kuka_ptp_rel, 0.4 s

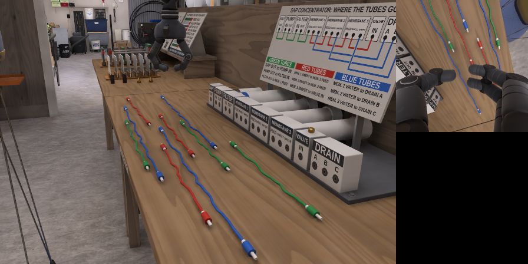R joints 113 32 -127 114 -61 9 32, 689 -167 193, -2 0 -100, -73 69 1, 22, tips 0 -23 159, 15 21 160, -15 21 160. Torso joints 823. Base. Camera 63 -1277 391, 53 79 -32, 83 -56 0

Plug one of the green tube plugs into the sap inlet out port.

PTP_REL {A1 -7.40, A2 2.52, A3 -0.20, A4 -2.57, A5 0.72, A6 -6.63, A7 -31.56}
GRIP(22.0)
